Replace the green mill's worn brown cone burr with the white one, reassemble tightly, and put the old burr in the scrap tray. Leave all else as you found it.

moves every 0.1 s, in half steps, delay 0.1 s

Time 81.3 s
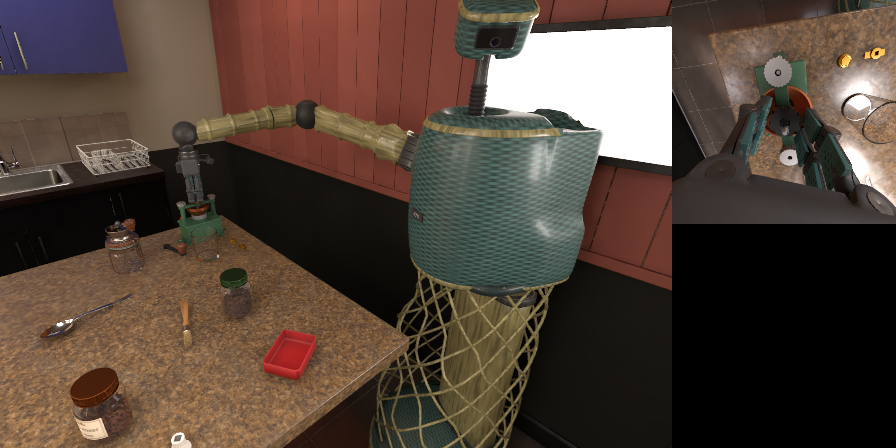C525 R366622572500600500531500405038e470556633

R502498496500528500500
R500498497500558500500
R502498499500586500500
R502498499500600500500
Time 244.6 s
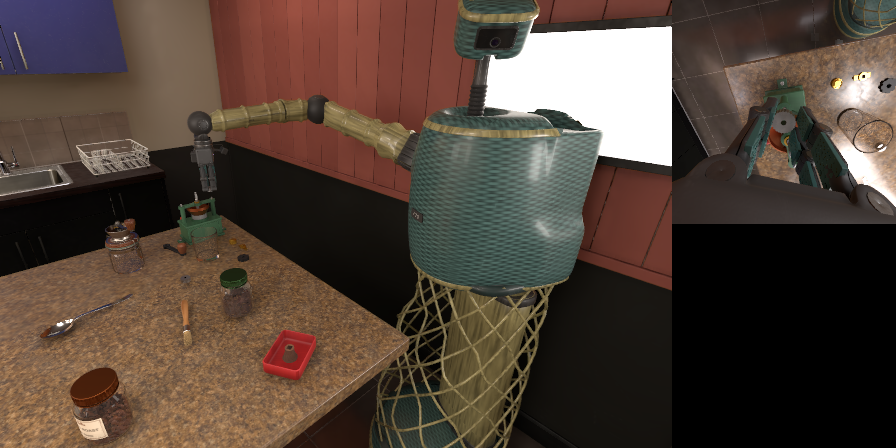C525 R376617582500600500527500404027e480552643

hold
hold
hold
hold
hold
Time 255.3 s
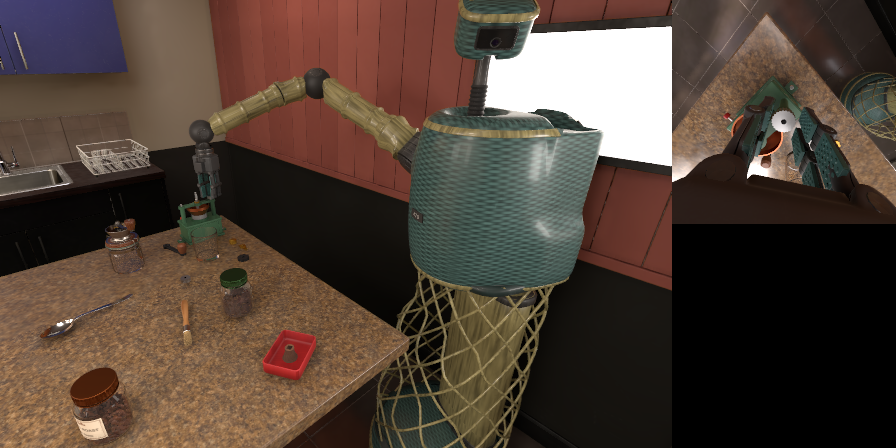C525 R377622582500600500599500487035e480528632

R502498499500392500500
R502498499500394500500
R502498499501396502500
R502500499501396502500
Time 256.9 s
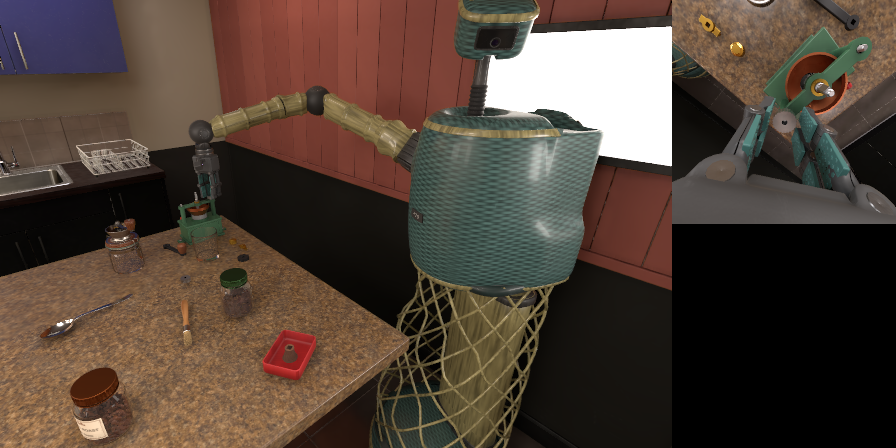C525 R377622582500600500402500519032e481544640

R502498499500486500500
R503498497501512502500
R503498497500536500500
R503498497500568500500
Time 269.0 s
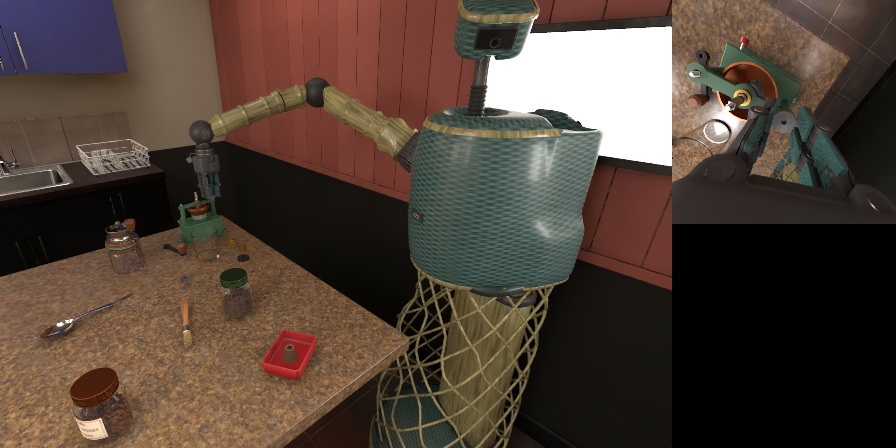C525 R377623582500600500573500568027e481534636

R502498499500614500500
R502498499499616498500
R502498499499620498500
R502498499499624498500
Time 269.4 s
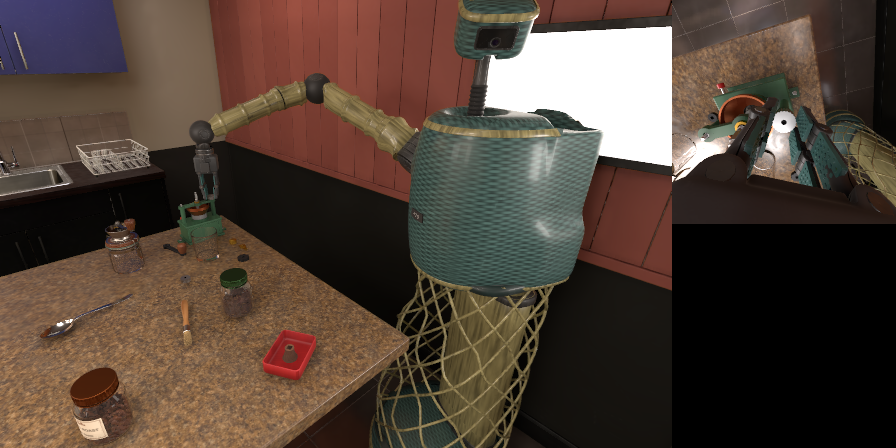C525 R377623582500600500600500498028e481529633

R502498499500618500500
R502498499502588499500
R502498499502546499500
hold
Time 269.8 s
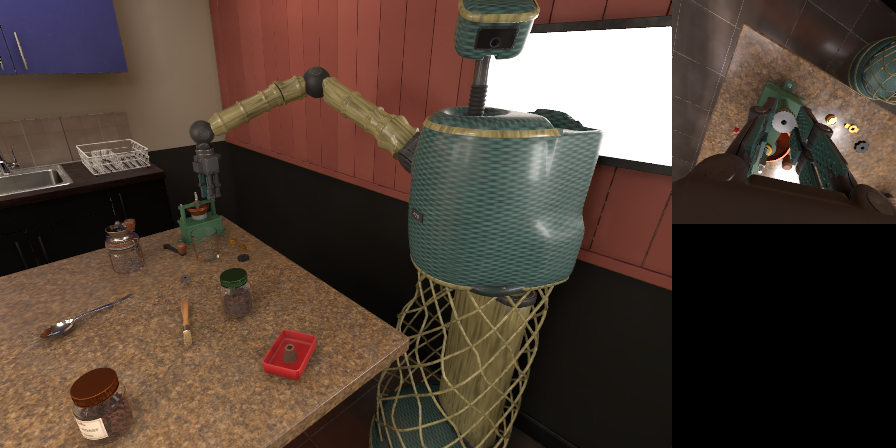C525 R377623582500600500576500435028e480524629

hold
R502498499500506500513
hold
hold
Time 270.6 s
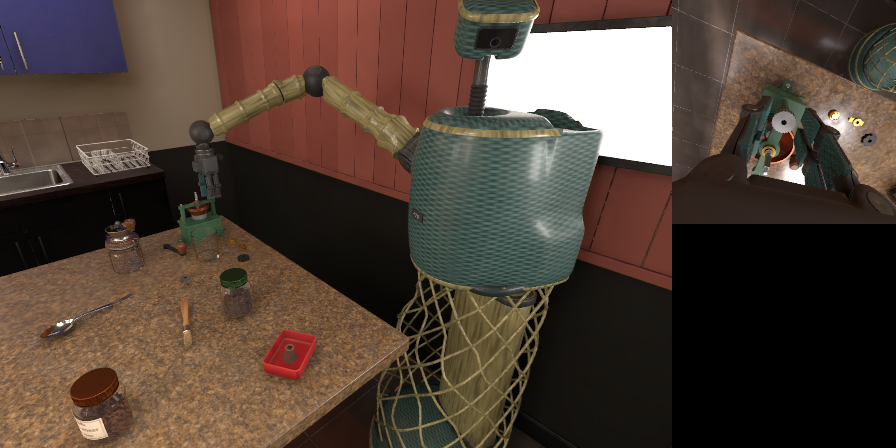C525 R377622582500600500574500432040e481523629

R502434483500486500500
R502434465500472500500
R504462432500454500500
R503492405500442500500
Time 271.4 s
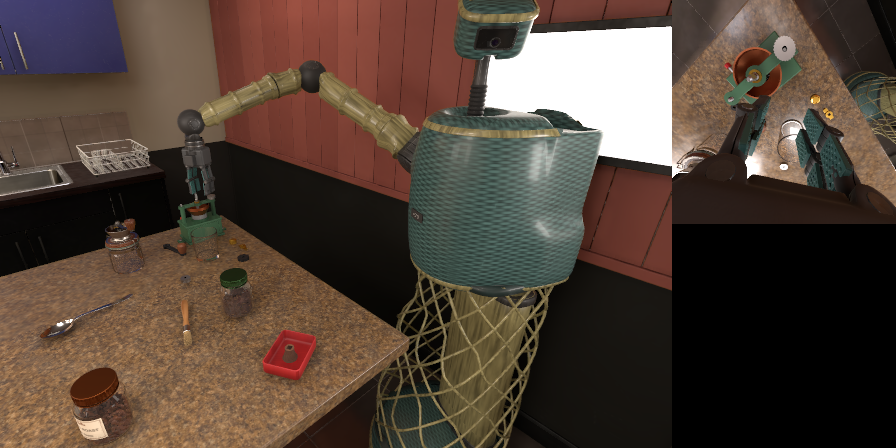C525 R378611555500600500599500488046e474520617

R505512393498436501500
R505514393498436501500
R505514395498436501500
R505512395498436501500
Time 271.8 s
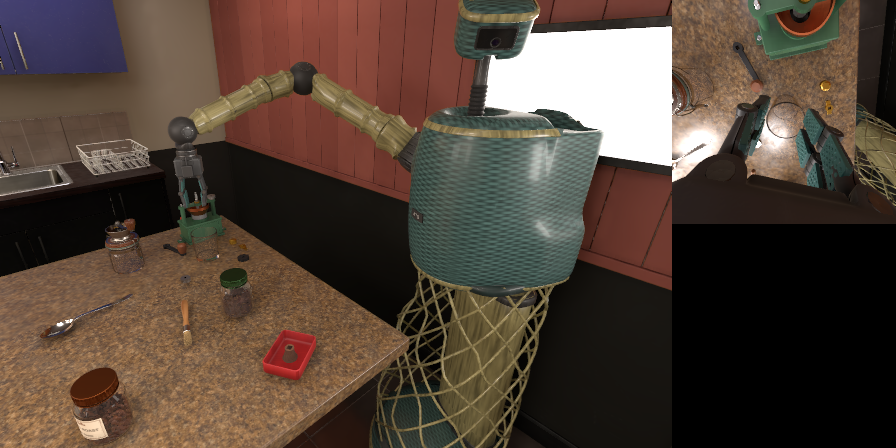C525 R379614532500600500593500536046e466521605

R504512394500438500500
R504514394500438500500
R504518394498436501500
R504524401498436501500
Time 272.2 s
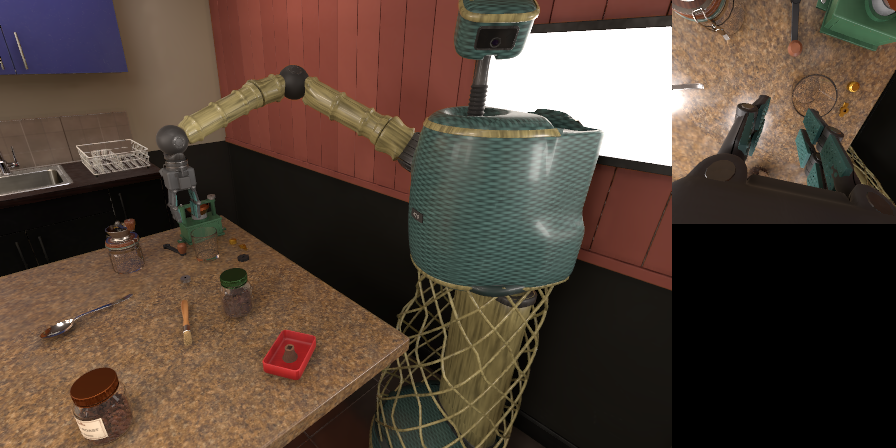C525 R380617509500600501567499575046e459525591

R504534417498436501500
R504546438500438500500
R502554458500438500500
R500558472498436501500
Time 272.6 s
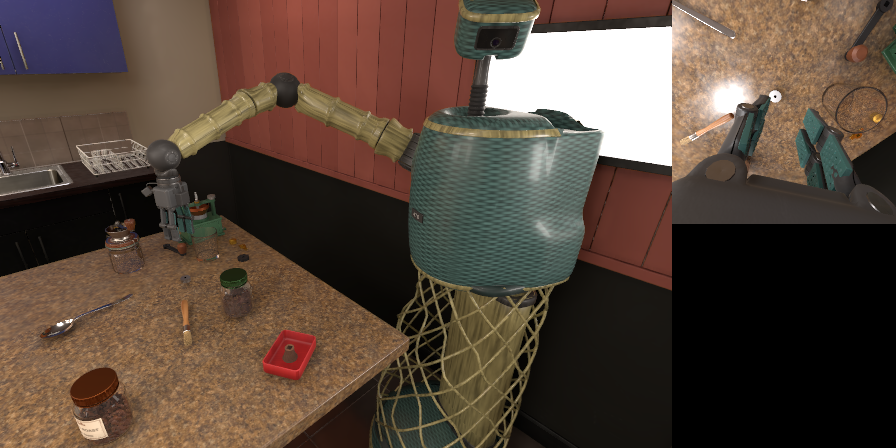C525 R381626493500600501525499597046e453532581

R501562486498436501500
R502564493498436501500
R502564499500436500500
R502562499500440500500
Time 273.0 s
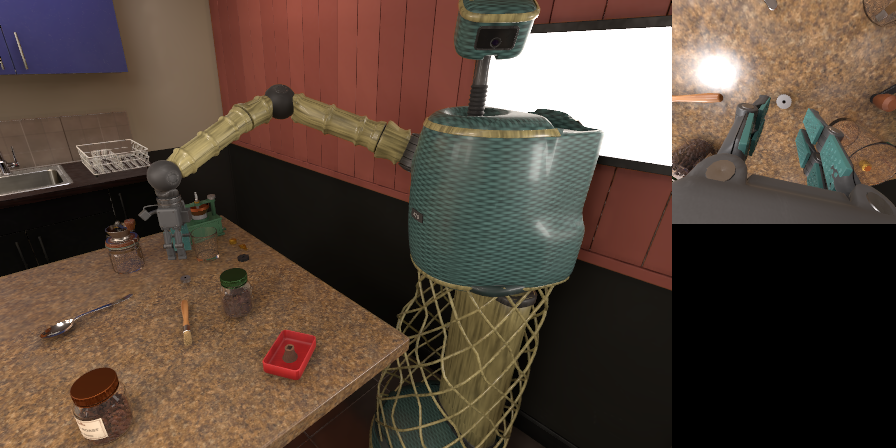C525 R381639490500600500477500597046e449542580

R502552499500452500500
R502540499500466500500
R500520500498482501500
hold
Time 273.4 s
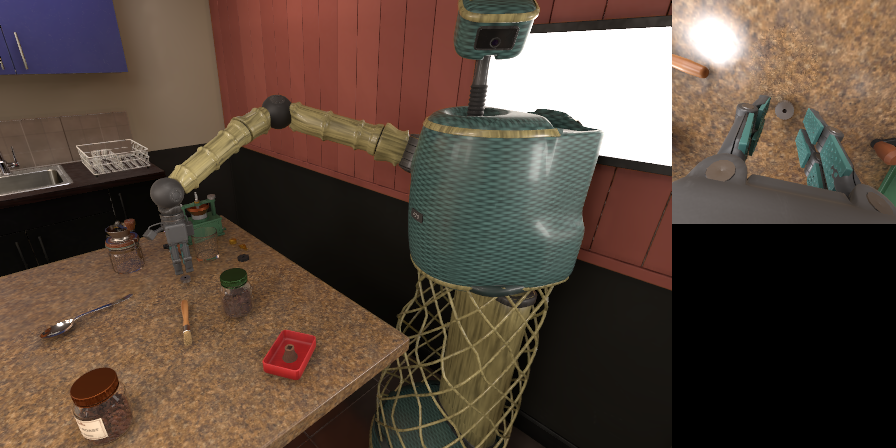C525 R381650490500600500447500585046e448548580

hold
hold
R502518499
R502536499
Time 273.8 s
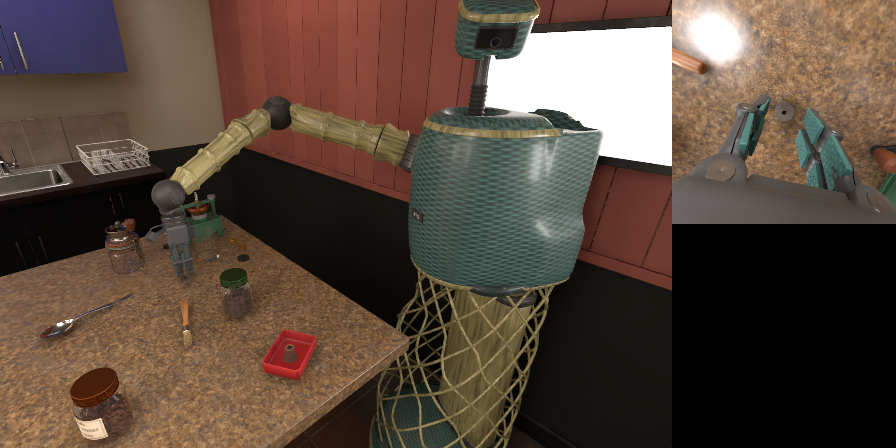C525 R381650490500600500447500585046e447548580

R502540499
R499532498
R502516499
R502504499
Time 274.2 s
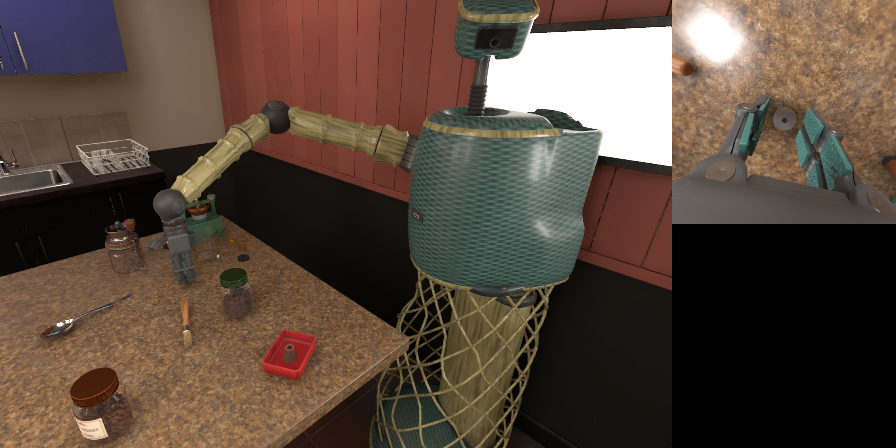C525 R381658490500600500447500585046e446552579

hold
R500498500501500502460
R500500500501500502460
R502500499500500500460
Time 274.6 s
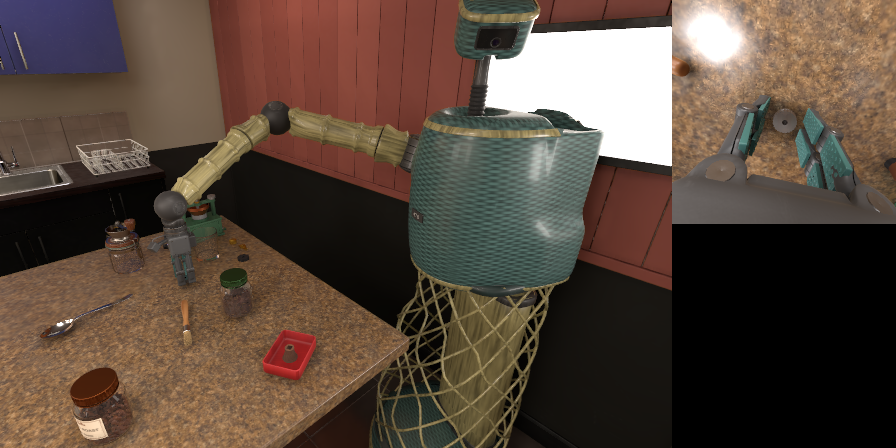C525 R381658490499600500447500585038e446551579

R502498499500500500472
hold
hold
hold
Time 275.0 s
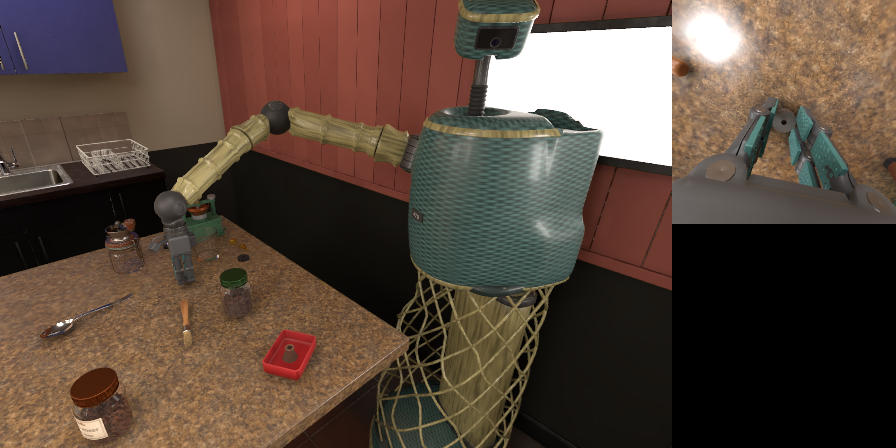C525 R381658490499600500447500585027e446551579

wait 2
R502478499
R502452499500496500500
R502424499500482500500
R502408499502464499500
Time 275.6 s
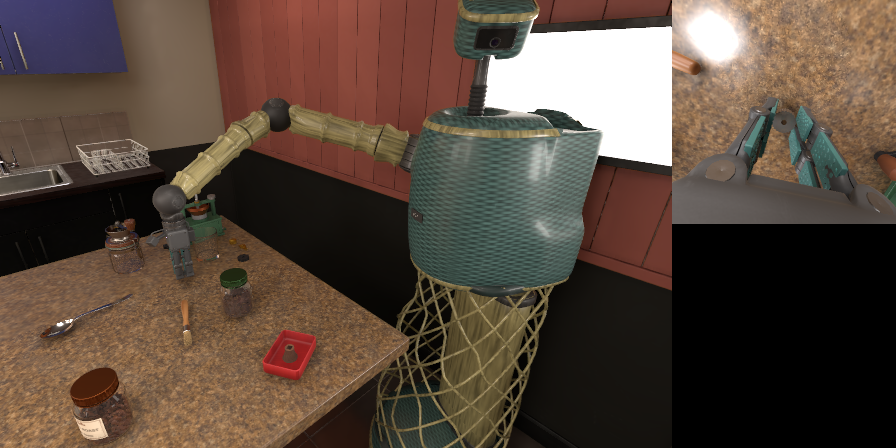C525 R381649490499600500442500581027e448547580

R500394500502442499500
R500390503502424499500
R495392517500416500500
R489400534500414500500
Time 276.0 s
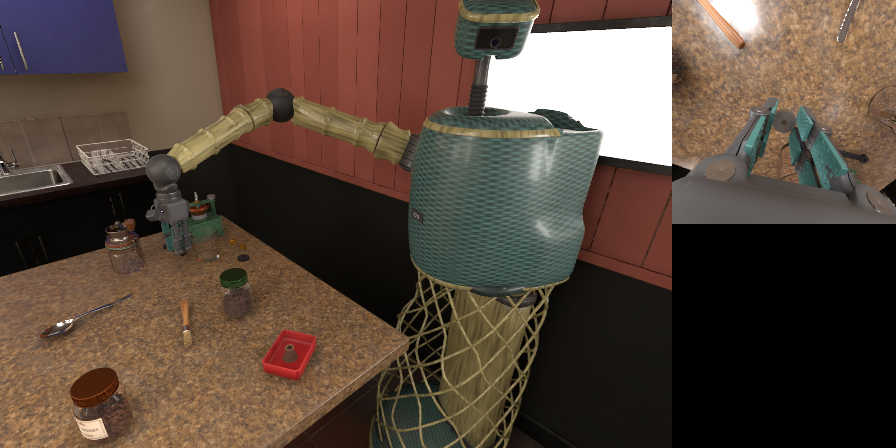C525 R380626491499600500409499542027e451540585

R479420563502414499500
R471444585502414499500
R466466597502414499500
R464480602500416500500
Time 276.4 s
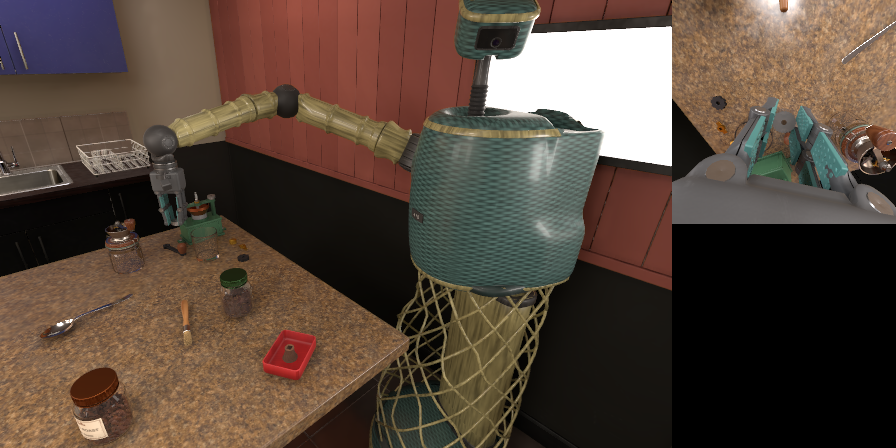C525 R374612508500600500402500479027e455540597

R464486604500414500500
R465486603500414500500
R466486600503416500500
R467488599503418500500
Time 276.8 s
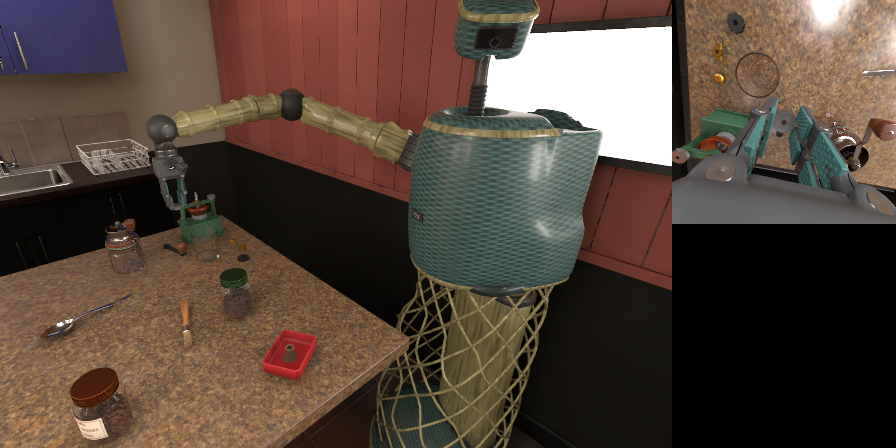C525 R366610530500600500434500425027e458544608

R466486597501418502500
R466486597501418502500
R467488596501418502500
R471490591501418502500
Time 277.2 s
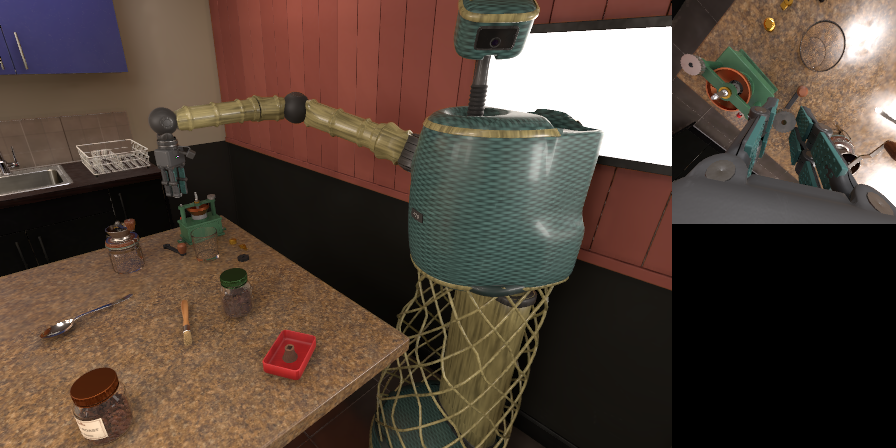C525 R359607551500600500488500401027e461548616

R477508570503430500500
R486534540503446500500
R494552515501468502500
R500552503500486500500
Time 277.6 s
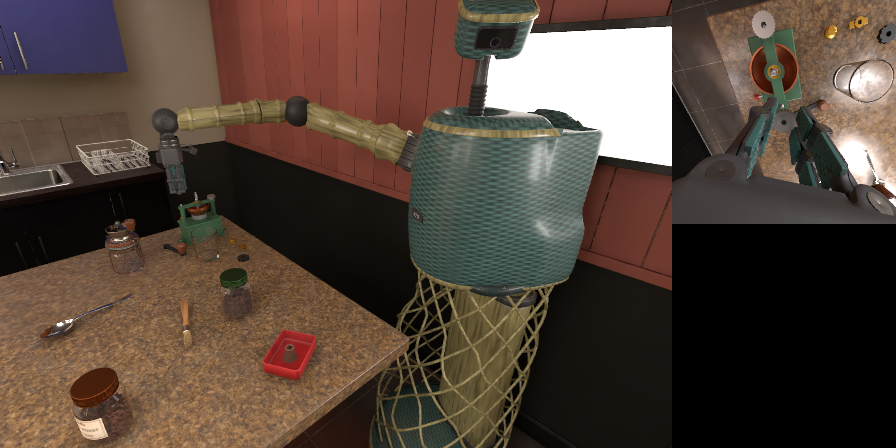C525 R355613562500600500529500404027e462552619

R502532499
hold
hold
hold
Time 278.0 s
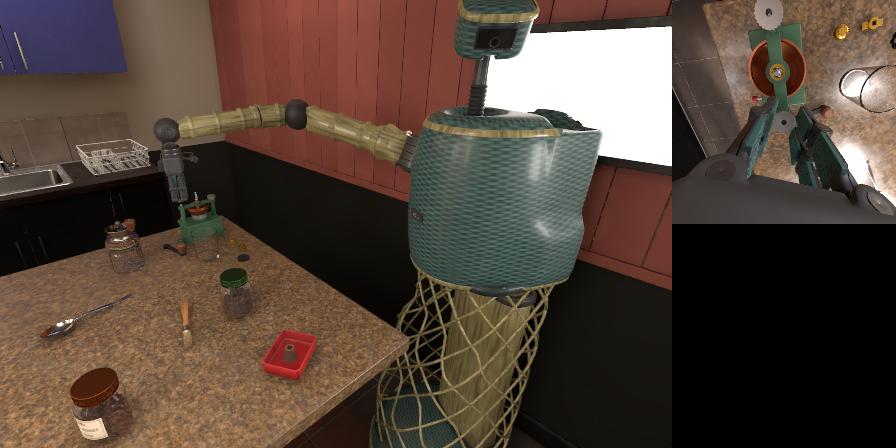C525 R355618562500600500530500405027e461554619

R502508499
R502518499500498500500
R500522500
R500516497500506500500
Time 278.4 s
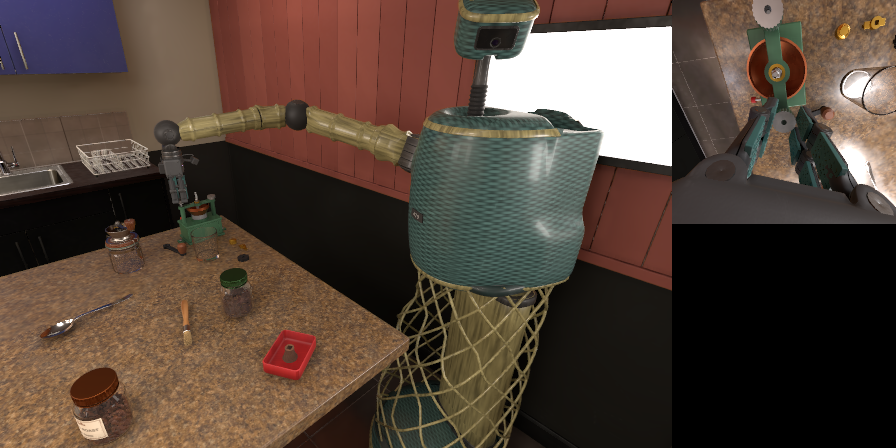C525 R355621562500600500531500405027e461555619

R500508497501544502500
R502502499501584502500
R502500499498602501500e502470493
R502500499500602500500
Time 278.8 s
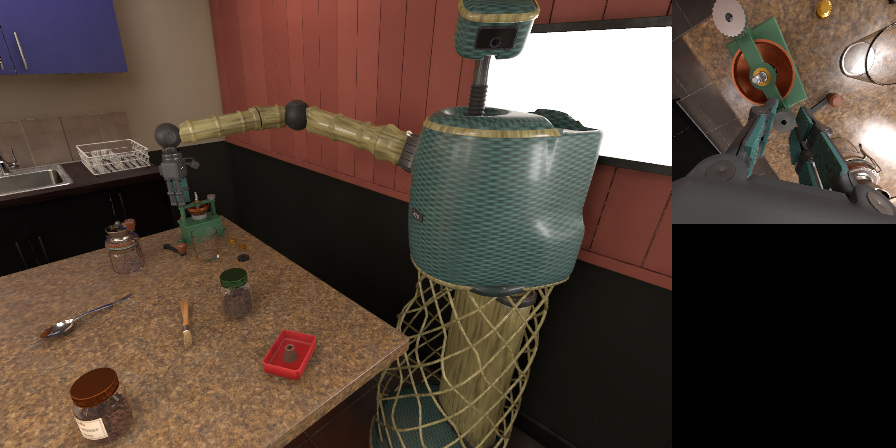C525 R355622562500600500481500402027e461552618

R502500499500602500500
R502500499500602500500e503480495
R502500499500602500500
R502500499500602500500
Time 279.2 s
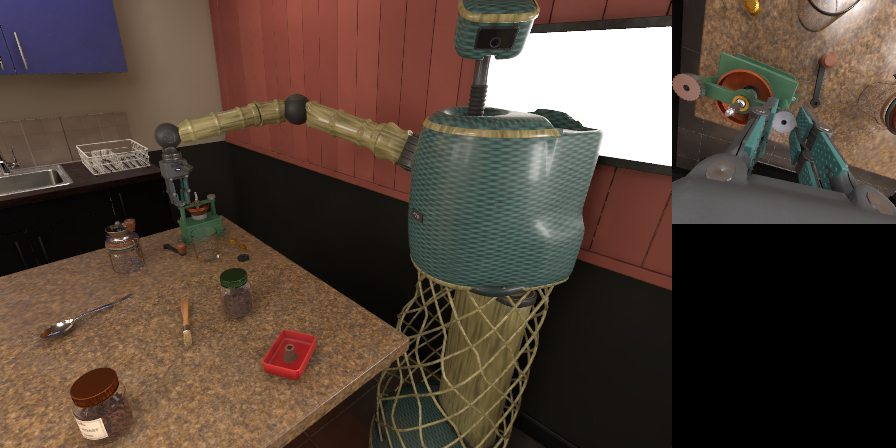C525 R355622562500600500418500442027e461548616

R502500499500604500500
R502500499500606500500
R502500499500606500500
R502500499500606500500
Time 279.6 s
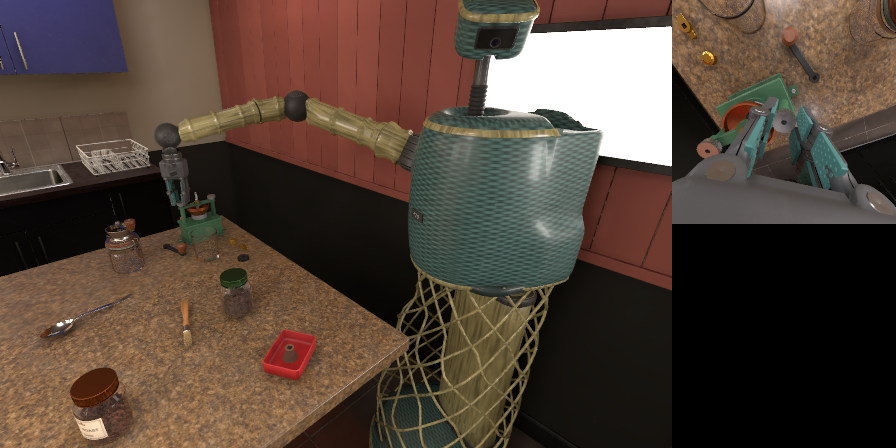C525 R355622562500600500401500517027e462545615

R502500499500606500500
R502500499500608500500
R502500499500608500500
R503500500500606500500
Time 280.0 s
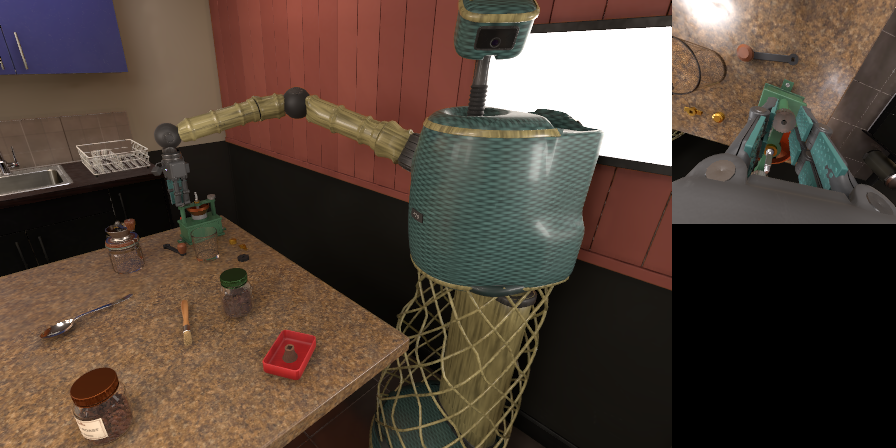C525 R355622562500600500443500582027e462542614

R503500500500606500500
R502500499500608500500
R502500499500608500500
R502500499498606501500
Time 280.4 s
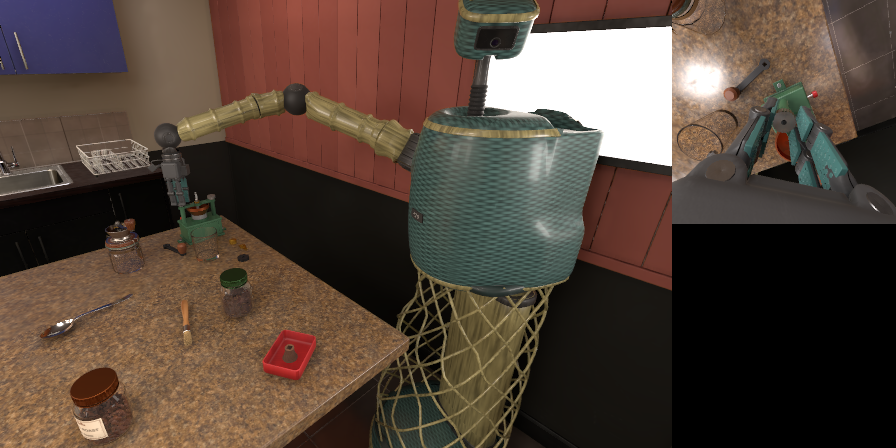C525 R355622562500600500519500598027e462538611

R502500499498606501500
R502500499498608501500
R502500499498608501500
R502498499498606501500
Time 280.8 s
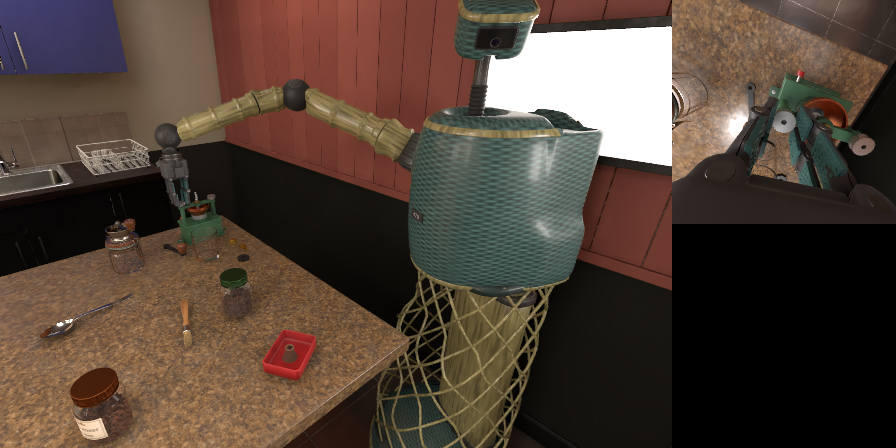C525 R355622562500600500584500555027e462534608

R502498499498606501500
R502498499498608501500
R502496499498606501500
R502496499500608500500
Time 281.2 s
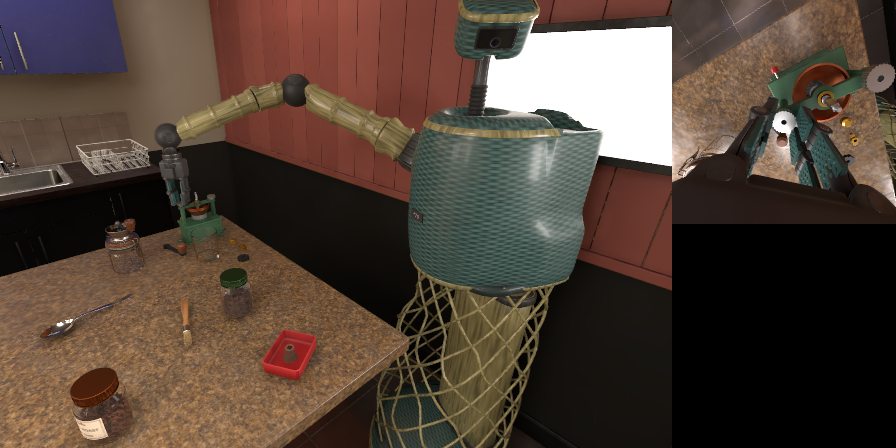C525 R355622562500600500598500479027e462529605

R502496499500610500500
R502496499500586500500
R502496499500544500500
hold
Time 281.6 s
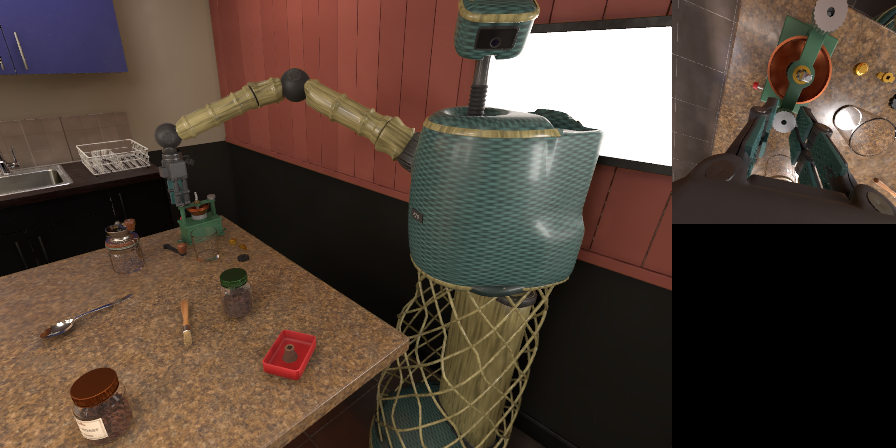C525 R355622562500600500569500428027e462526601

hold
R502496499500502500510
R502496499500500500507
R502496499500490500500
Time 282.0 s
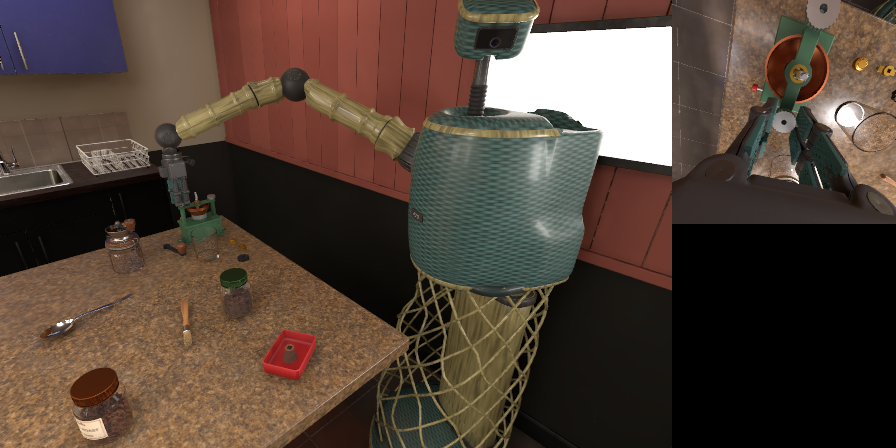C525 R355622562500600500568500427034e462525601

R502498499500474500500
R502500499500440500500
R502500499501408502500
R502500499501394502500
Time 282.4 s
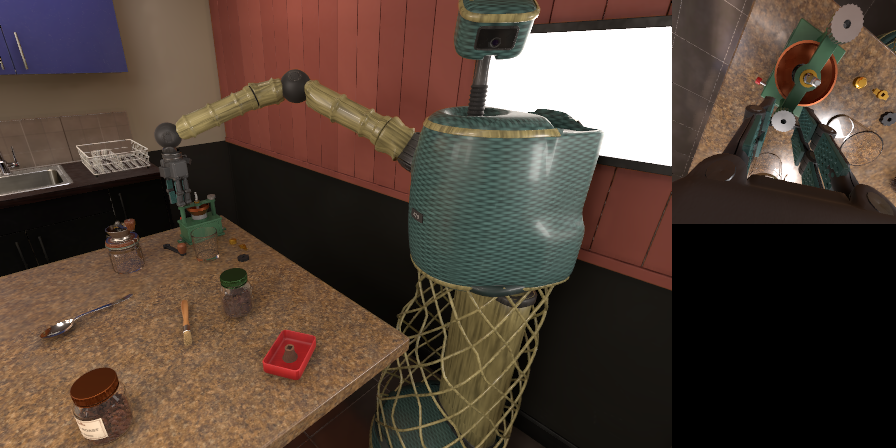C525 R355622562500600500592500461034e462528604

R502498499500390500500
R502500499500390500500
R500500500500392500500
R502498499500394500500
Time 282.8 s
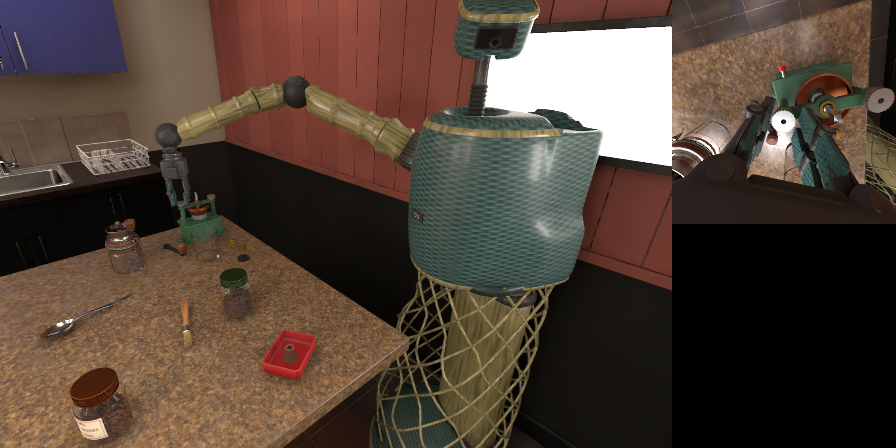C525 R355622562500600500592500540034e462534609

R502500499500394500500
R502498499501396502500
R502498499501396502500
R502500499500396500500
